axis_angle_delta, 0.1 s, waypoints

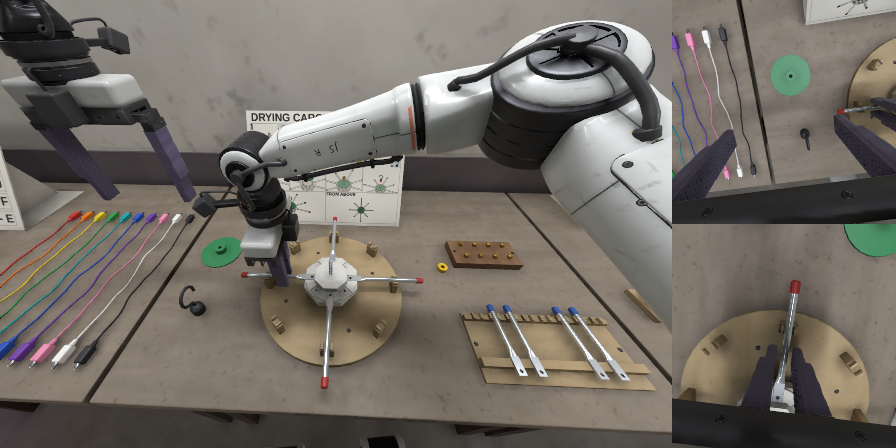R 428 81 831, 0 0 -100, 99 -12 0, 19. L 492 289 1008, 0 0 -100, -11 -99 0, 128. Base. Camera 153 -6 1229, 73 -6 -68, -8 -100 0

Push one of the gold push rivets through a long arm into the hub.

right position: 0.3 -0.1 2.4
base: 0.0 0.0 -0.1
